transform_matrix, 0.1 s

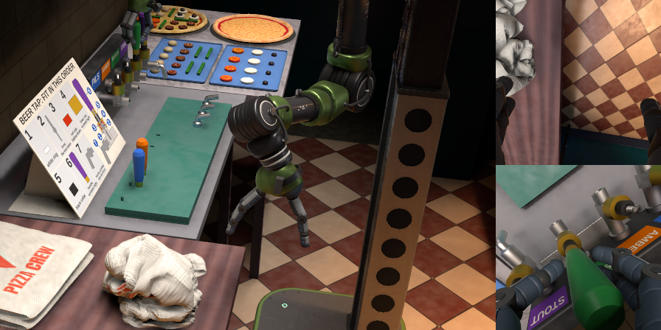R 697 -366 202, 10 20 -97, 47 85 22, 29, tips 0 -24 145, 12 23 146, -12 23 147. L 184 516 167, 10 17 -98, -100 -1 -10, 126, tips 0 75 145, 12 -74 147, -12 -74 147. Base. Camera 107 1697 994, 9 -86 -50, -99 -14 6
right matrix: -0.877 0.470 0.103 0.697 0.481 0.853 0.200 -0.366 0.006 0.225 -0.974 0.202; gripper: 0.029; thumb: 0.000 -0.024 0.145; index: 0.012 0.023 0.146; middle: -0.012 0.023 0.147
left matrix: 0.024 -0.995 0.096 0.184 -0.986 -0.008 0.169 0.516 -0.168 -0.099 -0.981 0.167; gripper: 0.126; thumb: 0.000 0.075 0.145; index: 0.012 -0.074 0.147; middle: -0.012 -0.074 0.147
base: 0.000 0.000 0.000

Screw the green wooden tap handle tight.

right matrix: -0.997 -0.075 -0.025 0.698 -0.078 0.971 0.225 -0.366 0.007 0.226 -0.974 0.201; gripper: 0.030; index: 0.012 0.022 0.146
left matrix: 0.024 -0.995 0.095 0.184 -0.986 -0.008 0.169 0.516 -0.168 -0.098 -0.981 0.167
